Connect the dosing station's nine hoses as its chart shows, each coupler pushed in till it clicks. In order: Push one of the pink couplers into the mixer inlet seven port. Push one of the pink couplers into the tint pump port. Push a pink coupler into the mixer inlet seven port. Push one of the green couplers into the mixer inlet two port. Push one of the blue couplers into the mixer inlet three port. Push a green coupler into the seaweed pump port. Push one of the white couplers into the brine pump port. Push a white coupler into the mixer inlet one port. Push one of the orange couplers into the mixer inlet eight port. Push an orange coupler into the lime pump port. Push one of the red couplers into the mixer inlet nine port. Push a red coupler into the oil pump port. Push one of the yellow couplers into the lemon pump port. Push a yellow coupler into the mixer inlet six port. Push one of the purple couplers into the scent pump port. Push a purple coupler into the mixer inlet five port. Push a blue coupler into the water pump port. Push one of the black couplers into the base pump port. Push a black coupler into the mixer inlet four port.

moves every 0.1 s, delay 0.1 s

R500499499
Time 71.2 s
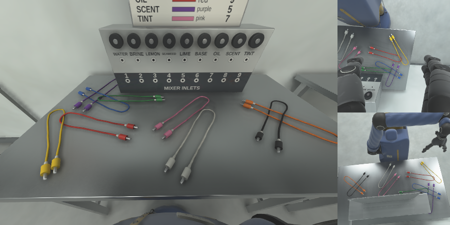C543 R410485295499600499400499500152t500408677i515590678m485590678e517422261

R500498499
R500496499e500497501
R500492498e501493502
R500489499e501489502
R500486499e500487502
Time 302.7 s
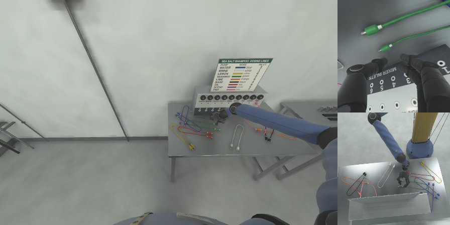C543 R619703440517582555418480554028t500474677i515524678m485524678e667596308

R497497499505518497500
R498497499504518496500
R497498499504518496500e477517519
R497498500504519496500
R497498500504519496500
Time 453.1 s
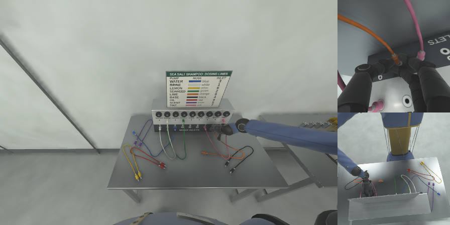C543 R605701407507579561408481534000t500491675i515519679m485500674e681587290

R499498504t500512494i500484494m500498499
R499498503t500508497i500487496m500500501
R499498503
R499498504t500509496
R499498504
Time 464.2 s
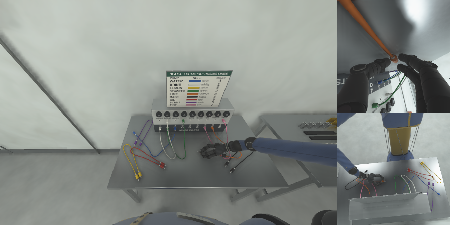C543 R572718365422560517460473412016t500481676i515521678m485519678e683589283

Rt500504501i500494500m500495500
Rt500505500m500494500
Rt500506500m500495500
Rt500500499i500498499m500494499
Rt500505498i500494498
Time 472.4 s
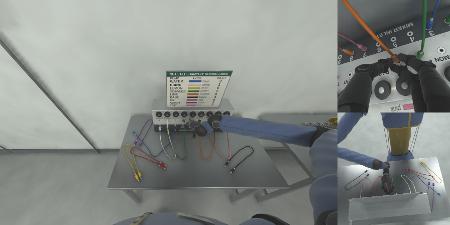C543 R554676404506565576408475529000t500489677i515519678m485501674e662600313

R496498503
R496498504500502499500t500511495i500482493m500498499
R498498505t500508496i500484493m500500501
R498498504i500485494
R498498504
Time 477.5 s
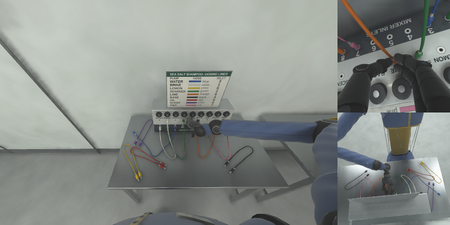C543 R552678409503560580407473524001t500486676i515509677m485510678e663594317

R498499511
R498500509
hold
hold
R499500504t500503500i500499500m500499500
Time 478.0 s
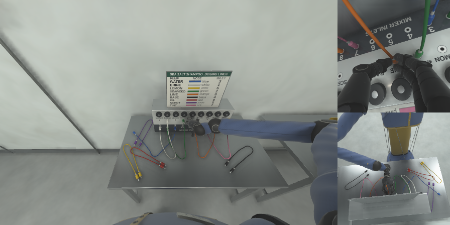C543 R552678411503561579407473524002t500485676i515510677m485509677e662594318

R499500502t500501500i500499500m500499500
R499500500t500498500i500501500m500501500
R498500499t500497500i500503500m500503500
R498500498t500495500i500504500m500504500
R498499496t500492500i500510500m500511500
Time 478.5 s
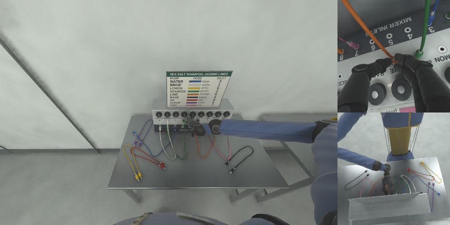C543 R552678410503560580407473524006t500483676i515511677m485511678e663594316

R499497493t500488500i500512500m500515500
R499496489t500493500m500511500
R499494484t500498500i500506501m500505500
R499491480
R500484475498497500500e511494487
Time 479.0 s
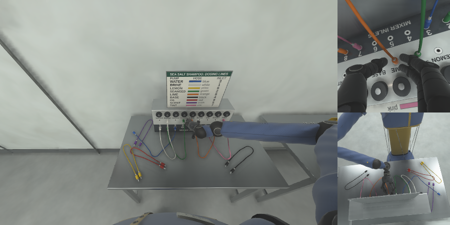C543 R552677404503560580407473524028t500473676i515524678m485525678e664594314

R502479472496494500500
R508485472493491499500
R513496474491488499500
R516504477490486499500
R517508478490486498500
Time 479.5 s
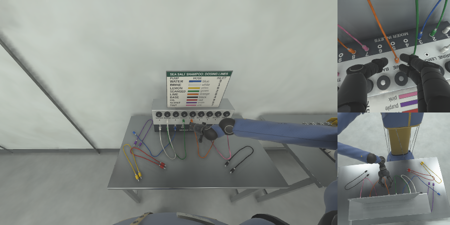C543 R555671390491568572404475512028t500474676i515525678m485525678e673588304

R518511478489486498500
R519512478489486498500
R520511477490486497500
R520511476490486496500
R519512476490486496500e511484482
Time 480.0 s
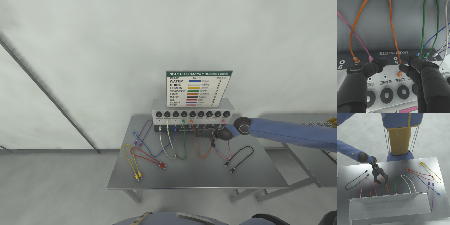C543 R565678378478581555403480491028t500474676i515525678m485525678e682580290

R518512477490486496500
R518511478490486495500
R516510480491487494500
R511506487493489495500
R505502493495492496500
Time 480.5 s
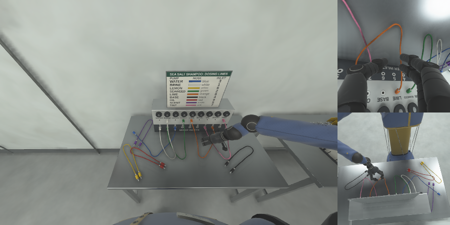C543 R574685366474590535406485469028t500474676i515525678m485525678e686574284

R501500497497496498500
hold
hold
hold
B500502500
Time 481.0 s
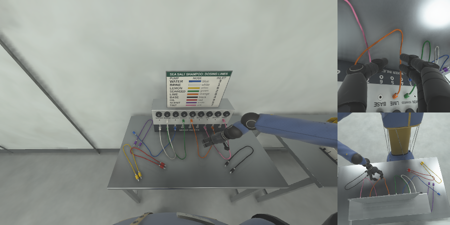C543 R575685365474592531408485465028t500474676i515525678m485525678e686574285

B499508500
B497517500
B495526500
B494534500
B492542499
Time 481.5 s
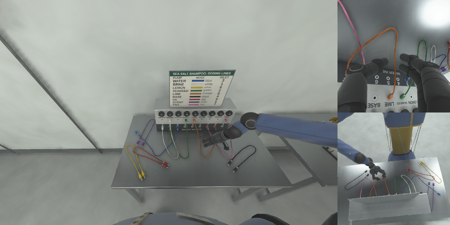C543 R574685365474592530408485465028t500474676i515525678m485525678e686574285

B491549499
B490555500
B489561500
B488565499
B488567499
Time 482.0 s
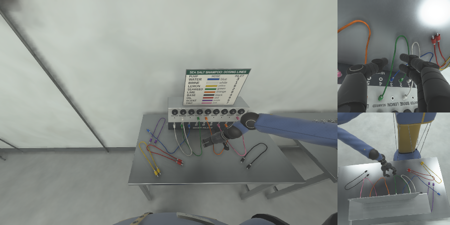C543 R575685365474592530408485465028t500474676i515525678m485525678e688574286

B488568500
B487569500
B487568499
B488565499
B489561499
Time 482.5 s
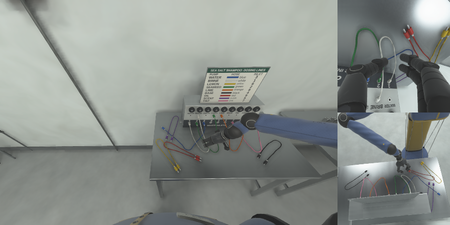C543 R576685365474592530407486465028t500474676i515525678m485525678e689574286

B490556500
B491550500
B492544500
B494536499
B495528499
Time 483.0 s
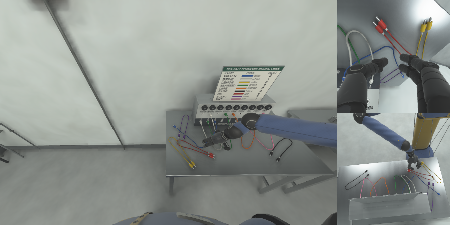C543 R576685365474592530407486465028t500474676i515525678m485525678e689574285

B496519500
B498510500
hold
hold
hold
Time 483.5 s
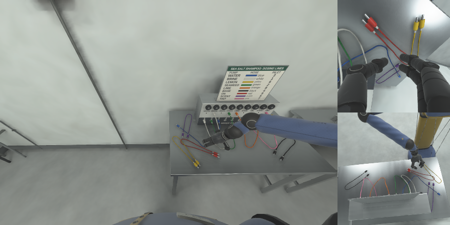C543 R576686365474592531407486465028t500474676i515525678m485525678e686573285

hold
R497498498
R500499498499496497500
R503502497497492495500
R508505497495489494500
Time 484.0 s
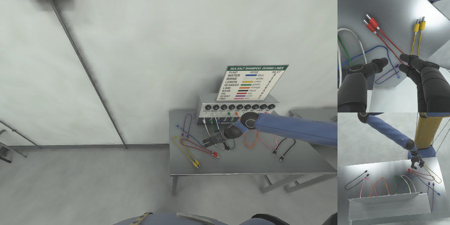C543 R577686364476593527409488460028t500474676i515525678m485525678e685573287

R512508495494488493500
R514510494493487493500
R515510493493486492500
R515510493494486492500
R514510493495487491500
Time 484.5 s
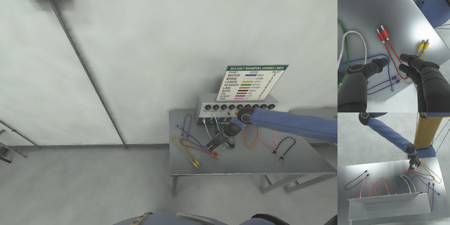C543 R584691361482598513419493441028t500474676i515525678m485525678e683573291

R514511493495487491500
R514511494495487490500
R513515494496487490500
R511518494496487491500e489505518
R506518496498490493500e490504516
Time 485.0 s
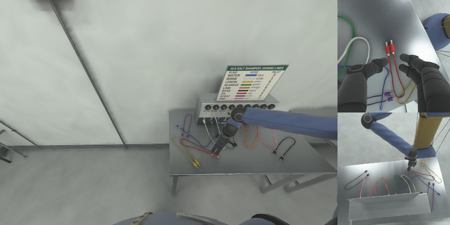C543 R592700358496600501436498423028t500474676i515525678m485525678e679575299

R501514498499495495500e492506512
R498508498
R499502499500499499500
hold
R499498499
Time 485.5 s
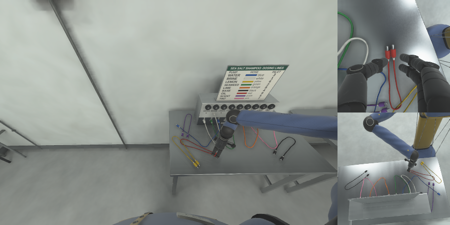C543 R594705357501600499442500419028t500474676i515525678m485525678e675577305

hold
hold
R498498499
hold
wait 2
R497503496
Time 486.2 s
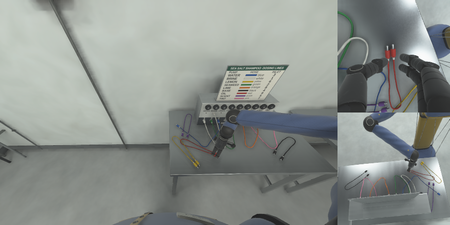C543 R593705357501600499442500419028t500474676i515525678m485525678e675577305

R496509494
R495513493
R495515492500501500500
R495515493
R497512495
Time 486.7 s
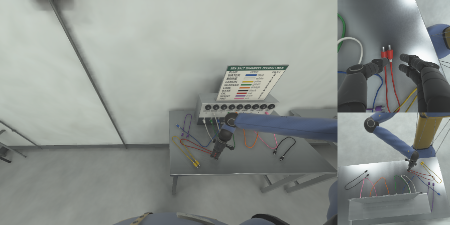C543 R592710355502600499441500419028t500474676i515525678m485525678e674580305

R498508497
R498505498
R497504496
R497504494
R496507493
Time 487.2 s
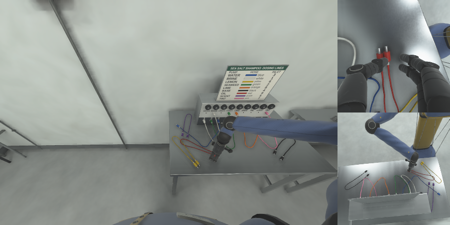C543 R591716353502600499441500419028t500474676i515525678m485525678e673583306

R496510492t500499500i500496500m500497500
R496510492t500499501i500495500m500496500
Rt500498501
Rt500498501i500495500m500496500
Rt500498501i500495500m500496500
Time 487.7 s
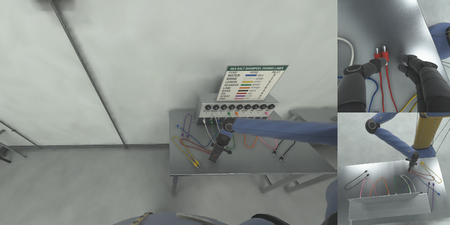C543 R590716353503600501441503419029t500469676i515520678m485521678e673584306

Rt500498501i500495500m500496500
Rt500497501i500495500m500496500
Rt500497502i500495500m500496501
Rt500497502i500495500m500496500
Rt500496502i500495500m500495500
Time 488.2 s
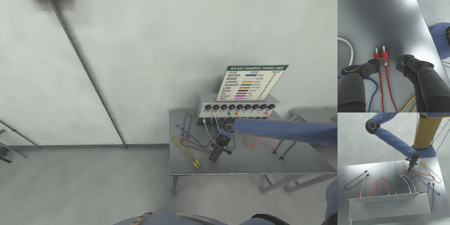C543 R590717352503600502441503419025t500467675i515513678m485516678e673584306

Ri500495500m500495500
Ri500496500m500495500
Rt500496502m500495500
Rt500500501i500498499m500498499
Rt500502501i500497498m500498498
